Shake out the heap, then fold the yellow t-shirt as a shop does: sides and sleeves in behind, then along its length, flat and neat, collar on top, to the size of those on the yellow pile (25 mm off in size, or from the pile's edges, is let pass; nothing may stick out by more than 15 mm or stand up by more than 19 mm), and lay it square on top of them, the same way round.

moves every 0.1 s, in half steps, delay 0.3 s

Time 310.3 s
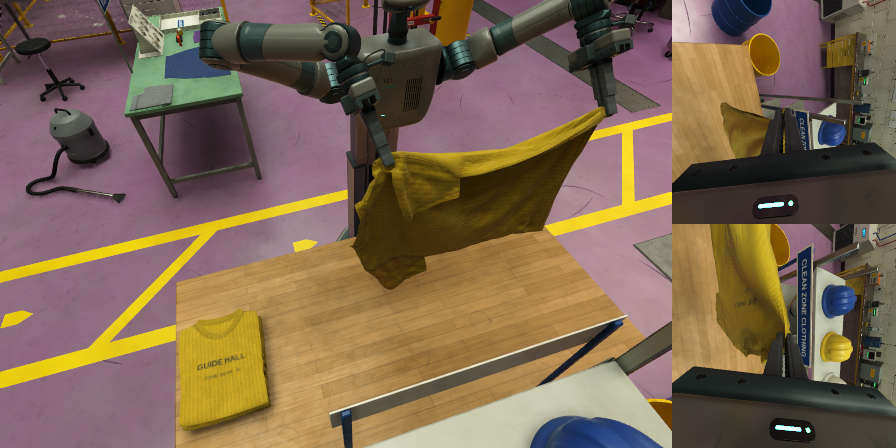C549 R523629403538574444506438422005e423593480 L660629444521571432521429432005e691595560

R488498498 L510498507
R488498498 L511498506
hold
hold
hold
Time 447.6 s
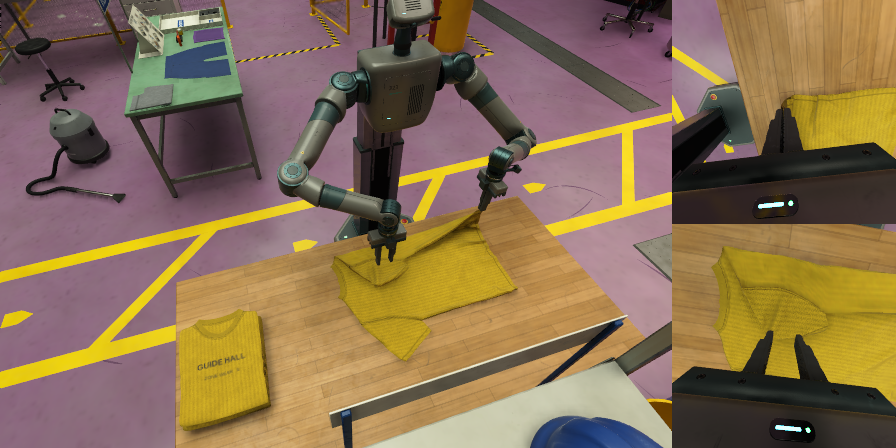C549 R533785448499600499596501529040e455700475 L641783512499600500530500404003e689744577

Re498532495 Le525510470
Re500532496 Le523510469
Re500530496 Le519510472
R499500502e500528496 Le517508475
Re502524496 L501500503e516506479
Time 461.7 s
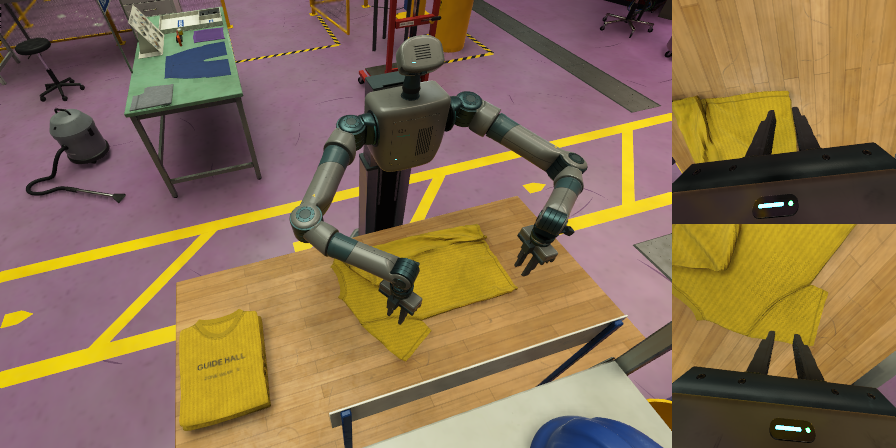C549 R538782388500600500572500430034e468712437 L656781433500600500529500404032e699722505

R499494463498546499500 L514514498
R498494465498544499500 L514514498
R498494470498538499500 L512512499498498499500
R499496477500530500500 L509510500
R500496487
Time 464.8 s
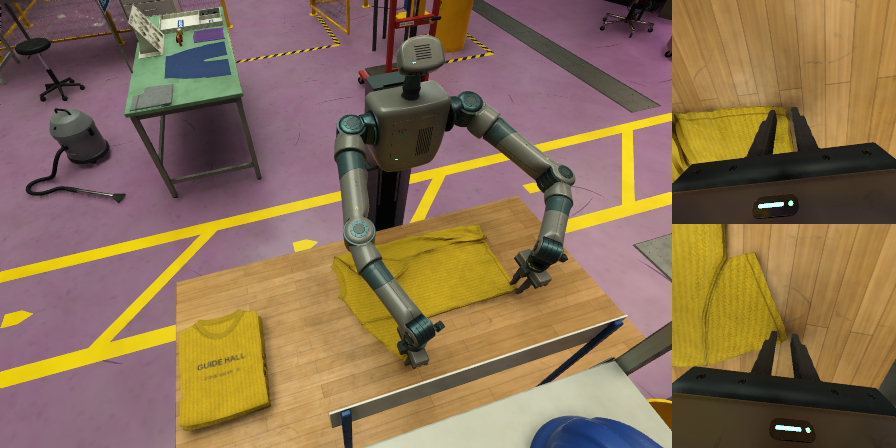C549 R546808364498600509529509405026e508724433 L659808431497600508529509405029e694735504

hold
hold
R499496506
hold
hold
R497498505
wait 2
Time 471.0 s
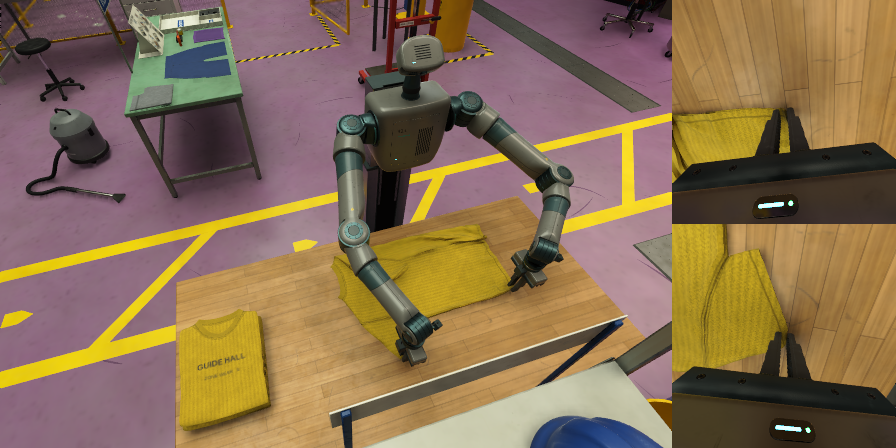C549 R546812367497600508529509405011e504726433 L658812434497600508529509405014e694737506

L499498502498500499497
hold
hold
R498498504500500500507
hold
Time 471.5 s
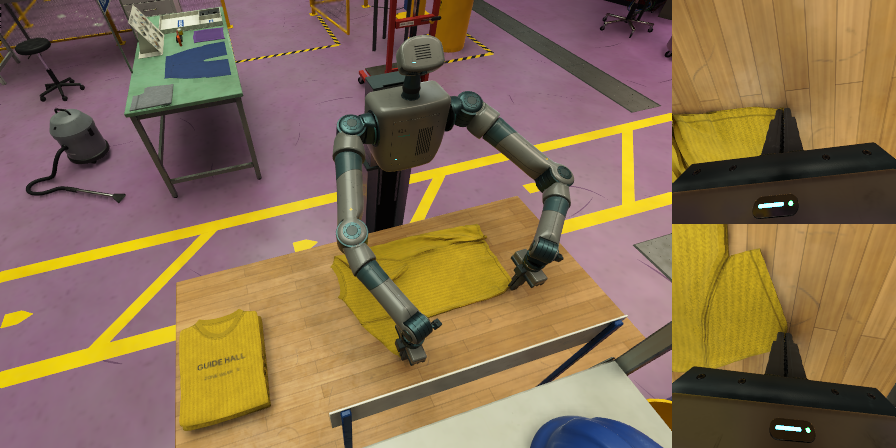C549 R545812367498600508529508405002e502726433 L658812434497600508529509405003e694737506

L499498502500500500507
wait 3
R499488506 L498496504
R497478510 L498492504
R497462514 L498486508501500498500
R495448518502500501500 L498480508
R493440521 L499476511
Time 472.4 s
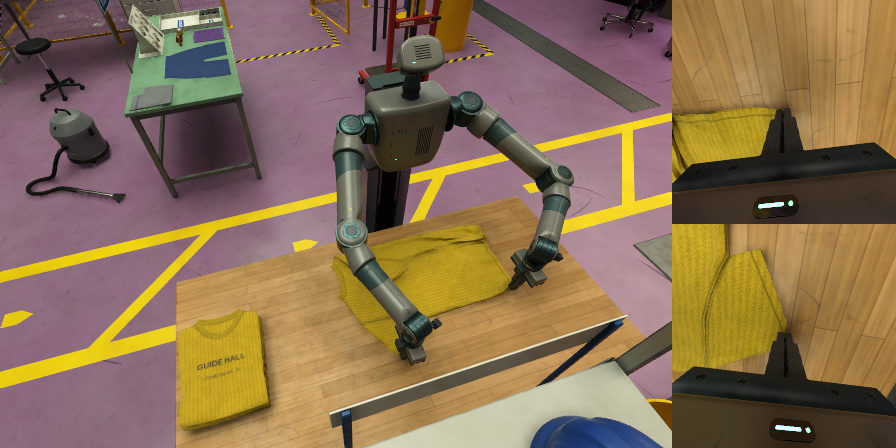C549 R545812367498600508529508405003e502726433 L658812434497600508529508405003e695737506

R493438526 L499476511
R493440530 L498476512502500501500
R491440534 L497478514
R490442536 L497478514
R490442536 L494480515
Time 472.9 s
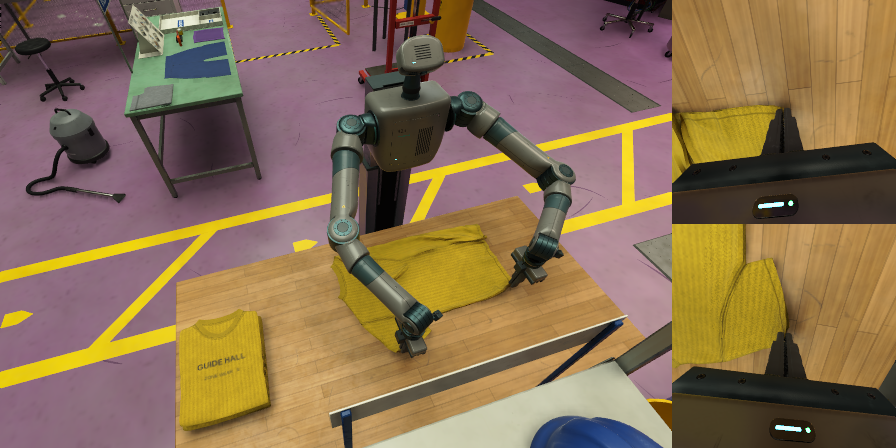C549 R545802371497600508529508405003e496722433 L658808435498600508529508405003e696735507

R490442536 L494480515
R490442537501500498500 L494482515498502499500
R489446539496500498500 L496482516496500498500
R489450542495500497500 L495482518492500498500
R489450544493500496500 L495482518492500498500
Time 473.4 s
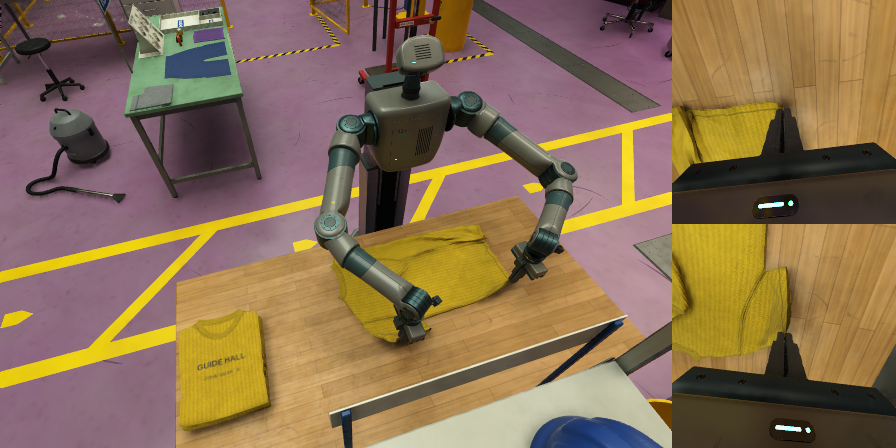C549 R543791377497600508529508405003e486717433 L657804438498600509529509405003e697734508

R489452544493500496500 L494482520490500497500
R489452544492500498500 L494482520492500498500
R489454544492500498500 L494482520490500497500
R488454545492500498500 L494484520490500497500
R487456547491500495500 L494486520490500497500
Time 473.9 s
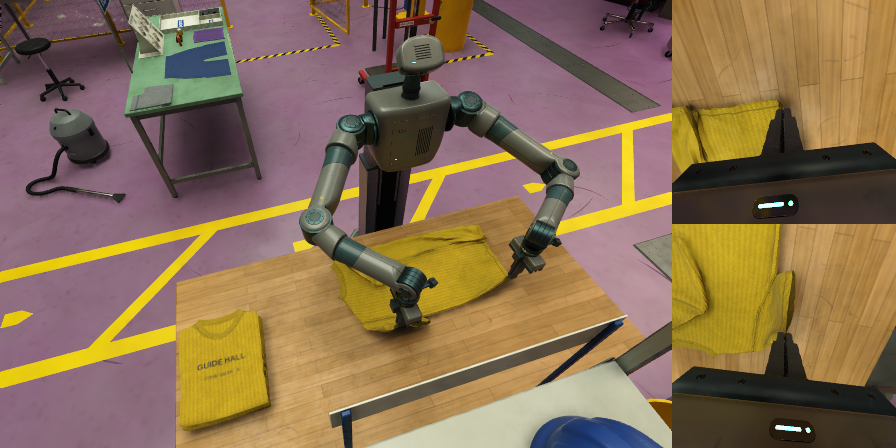C549 R541781384499600504529504405003e475713434 L656801441499600504529504404003e700733511

R486458549491500495500 L494486520492500498500
R485460551493500496500 L495486522492500498500
R487460552492500498500 L493486521492500498500
R487462552492500498500 L493488521492500498500
R489466544 L495490518492500498500
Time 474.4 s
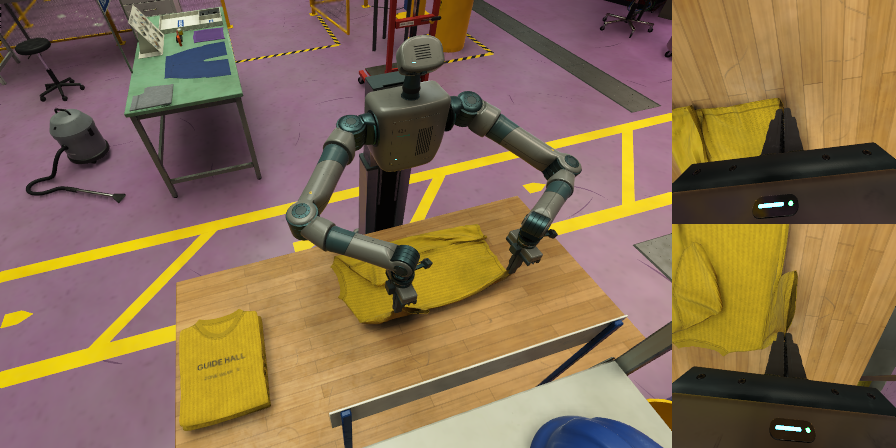C549 R539774392501600498529498404003e465710437 L655799444501600498529498404003e703732515

R490472536495500497500 L497492514
R492482523 L497494510496500498500
hold
hold
hold
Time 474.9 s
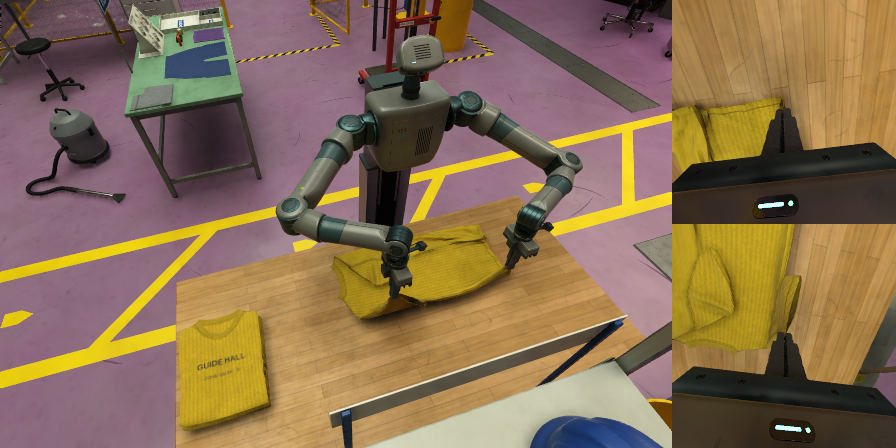C549 R536767401502600492529492405003e458707440 L654797448502600493529492405003e706732519

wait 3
R500498500
hold
hold
R502498501
hold
hold
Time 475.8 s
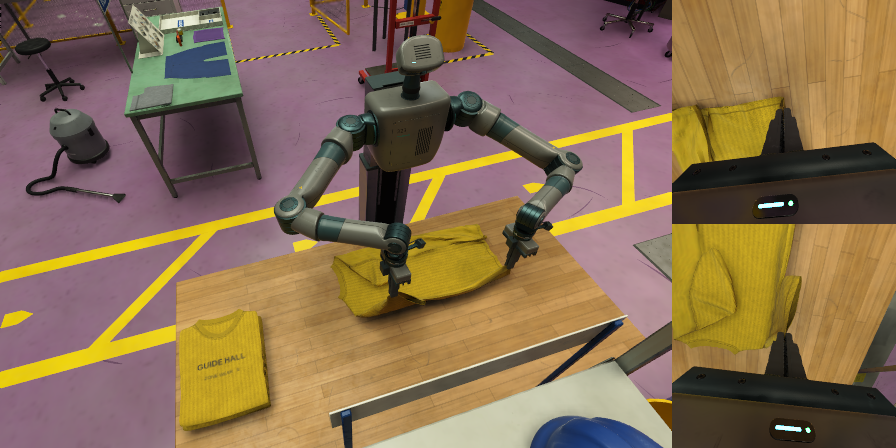C549 R536766402503600492529492405003e456707441 L654797448503600493529492405003e706732519

hold
L502498501
L501498498 B498500500
L503498495 B496500500
L503498490 B494500500
L505496487498500499500 B493500500
L506498480 B491500500
L508498475 B489500500
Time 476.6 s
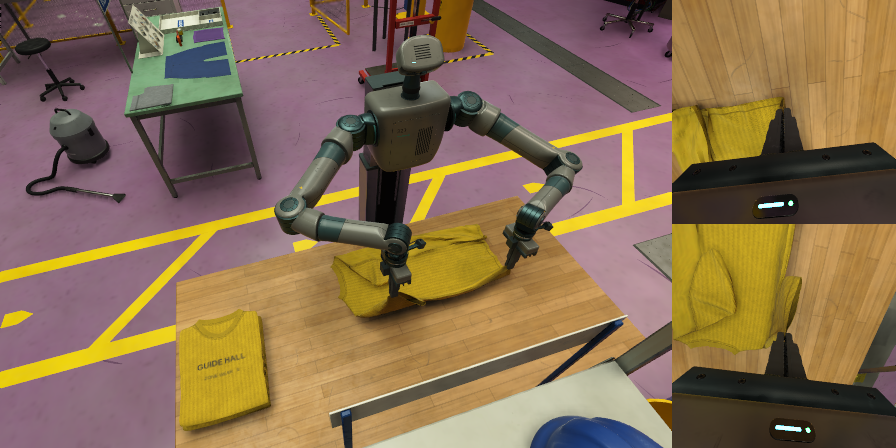C549 R536767402503600492529492405003e456707442 L654797448503600493529492405003e705732520

L509498471 B487500500
L509498469 B486500500
L511498465 B485500499
L513498462 B485500499
L512498459 B484500500
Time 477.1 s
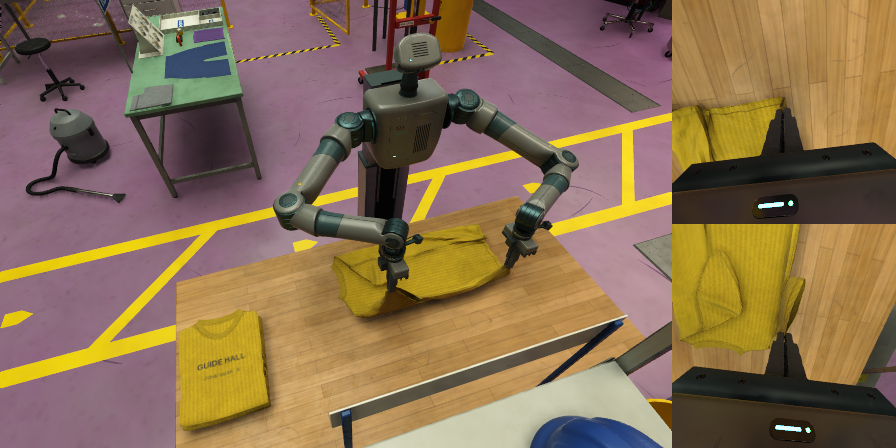C549 R535766407503600492529492405003e455707446 L654797449503600492529492405003e703732523

L512498459 B483500500
L512498459 B483500500
L512496459 B483500500
L512498459 B484499500
R499498502 L512498459 B484499499
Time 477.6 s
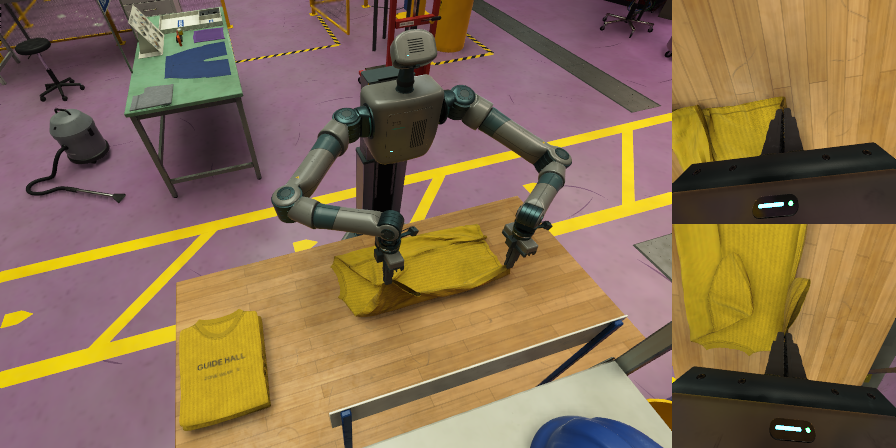C549 R532766414503600492529491405003e452707454 L654797449503600493529492405003e698732526

L511498461 B485500500
L510498463 B485500500
L512498468 B487500500
L511498470 B488500499
L508498472 B490500500
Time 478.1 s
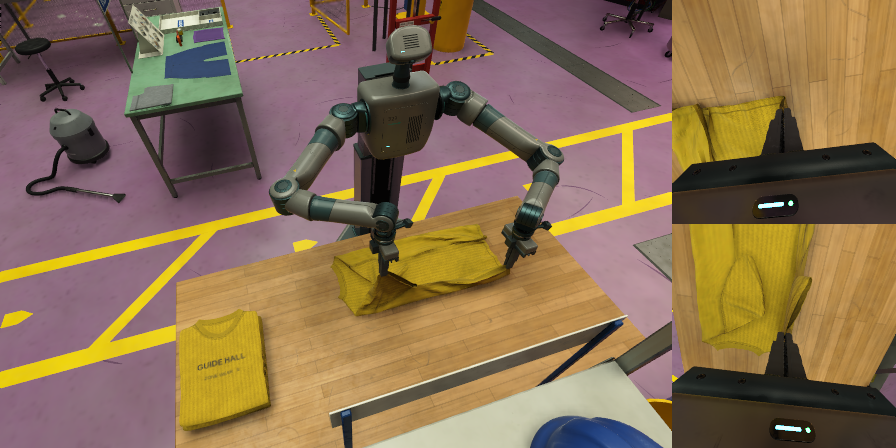C549 R529766423503600492529491405003e450707463 L653797449503600493529492405003e692731529

L508498477 B491500500
L507498483 B493500500
L505498487 B495500500
hold
hold
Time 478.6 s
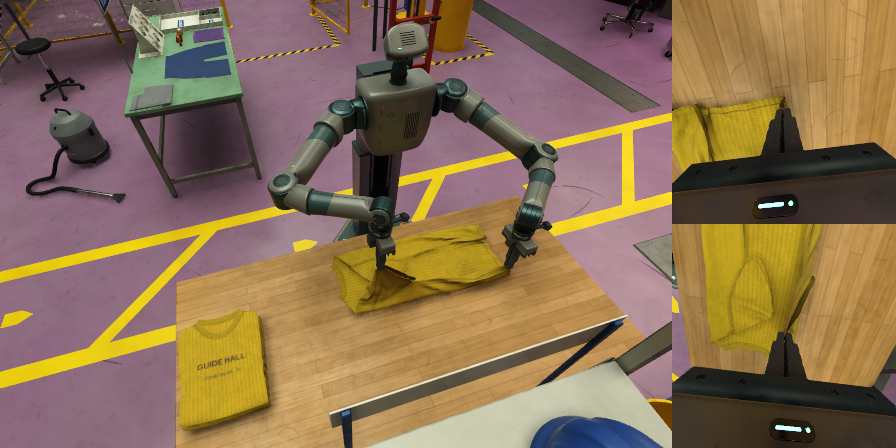C549 R527766428503600492529491405003e448707468 L654797448503600492529492405003e687730531

hold
hold
hold
hold
hold
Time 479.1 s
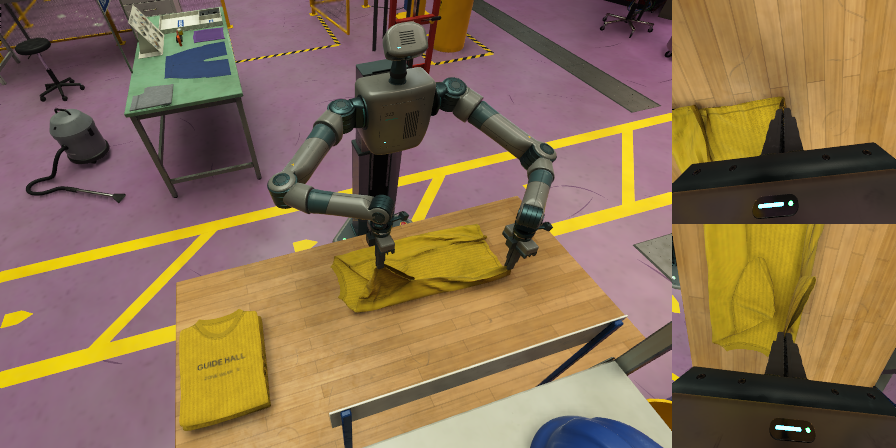C549 R527766430503600492529492405003e447707469 L654797447503600492529492405003e686730531

hold
hold
hold
hold
hold
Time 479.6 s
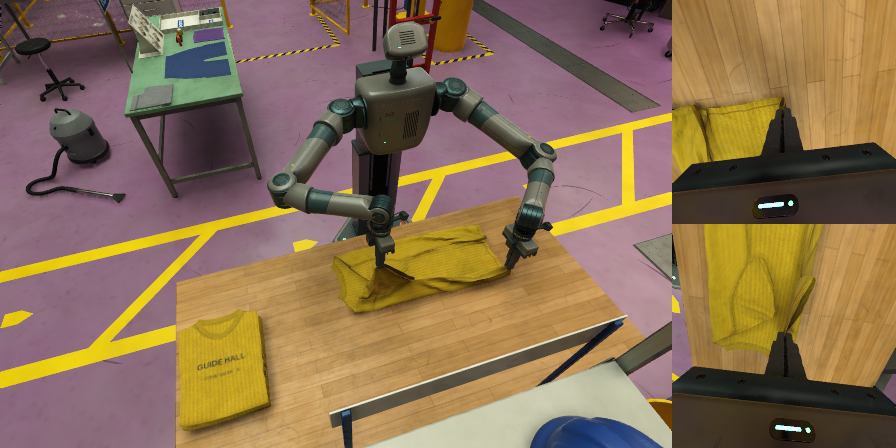C549 R527766430503600492529491405003e447707469 L654797447503600492529492405003e686730531

hold
R500502509498500499500 L499498506498500499500
R497504519496500498500 L498500508494500499500
R495510531492500498500 L497502514490500497500
R492514541490500497500 L497502519486500497500
R491516547488500496500 L497502523484500496500
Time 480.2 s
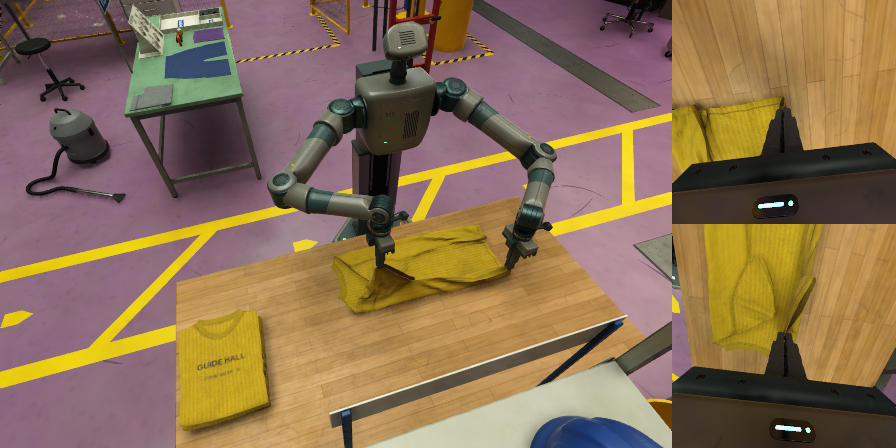C549 R527767430503600492529491405003e447707470 L654797447503600492529491405003e686730531

R490518549488500496500 L498502526484500496500
R490518549488500496500 L496502525482500495500
R490520549488500496500 L497502523482500495500
R491524547488500496500 L495506522482500495500
R490528545488500496500 L497506519482500495500
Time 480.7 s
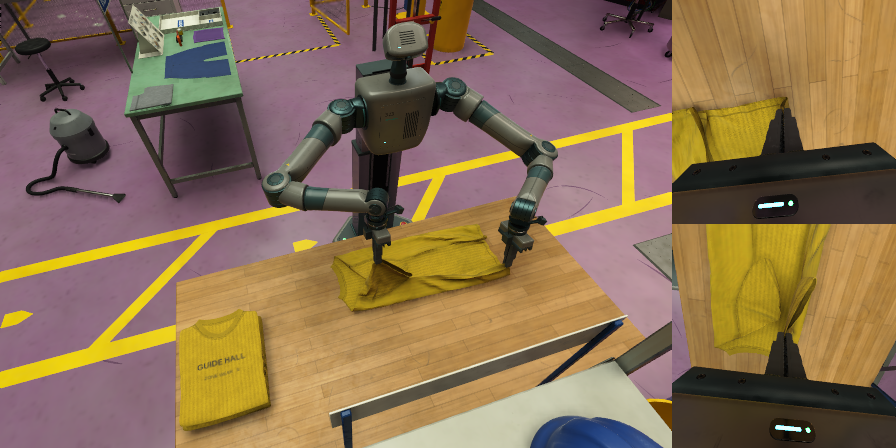C549 R526769437505599485529485405003e442709473 L653798450505598484529483406003e690732537

R492530541487500495500 L495508518480500494500
R491534538485500494500 L496508516480500494500
R491536538485500494500 L496510516479500493500
R490536537484500496500 L497508514479500493500
R490536536484500496500 L496510516479500493500
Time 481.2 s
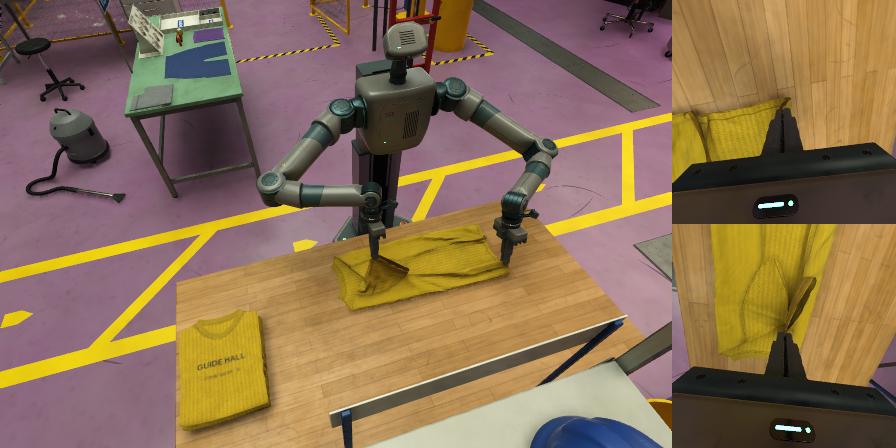C549 R524775446507597477528475407003e436712477 L653799454509595471528469409003e694734544

R492536537484498496500 L495508513479500493500
R491538534485500494500 L495510513479500493500
R492542532487500495500 L496510512480500494500
R494544529487500495500 L495512513480500494500
R495544527488500496500 L498514512480500494500
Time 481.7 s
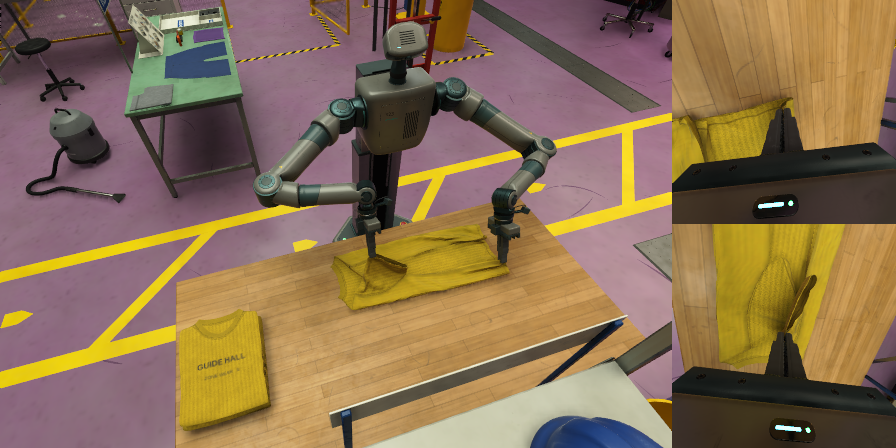C549 R522782453510594466528465411003e431718481 L652801457513590458526455414003e697738551

R493544526488500496500e489528517 L498514512480500494500e506518528
R492546528488500496500 L498514512482500495500
R493546526490500497500 L495514513482500495500
R496548525490500497500 L496514512484500496500e497532528
R496548521492500498500 L497512510484500496500e493538530
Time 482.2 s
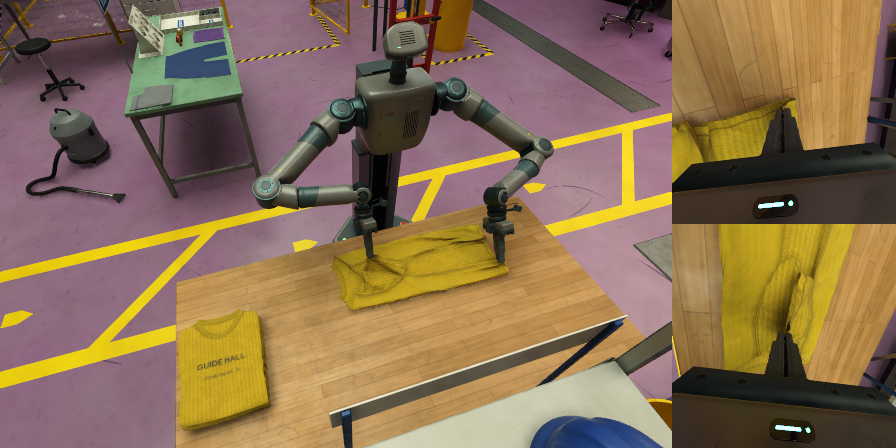C549 R521791458513590458526457414003e428724485 L651804459517583446524444421003e698743557

R498550517492500498500 L498512508487500495500e491544531
R498544512 L498512508488500496500e491538527
R499536511496500498500 L499510506490500497500e491534522
R498522508 Le493522514
hold
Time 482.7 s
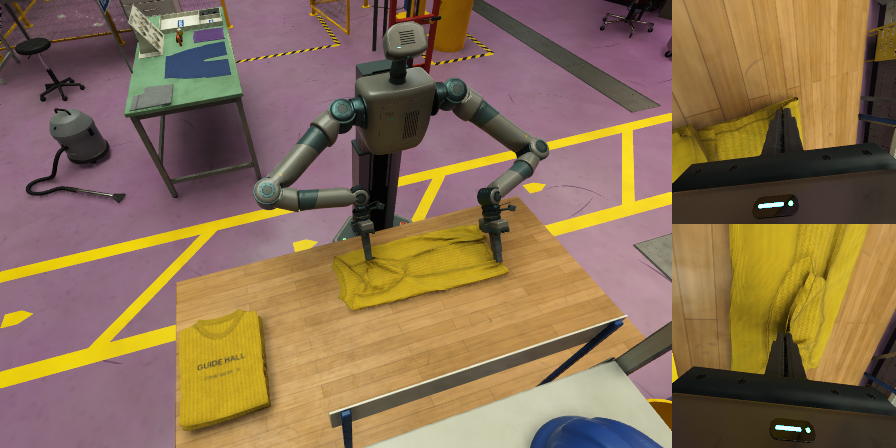C549 R520800462514587454526451416003e426730488 L651806461519577439523436427003e698748562

hold
hold
hold
hold
R499500502 Le496508500
R499504502 L500498504
